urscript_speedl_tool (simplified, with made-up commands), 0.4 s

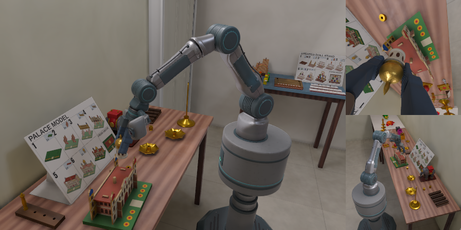R -177 561 861, -33 93 -16, 45 0 -89, 46. Base. Camera 778, 1 43 90, 100 -3 0

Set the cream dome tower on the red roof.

speedl(in_tool([-0.071, 0.121, 0.080, -0.14, 0.01, -0.36]), a=5)
rq_move(151)
set_base([0.000, 0.000, 0.000])
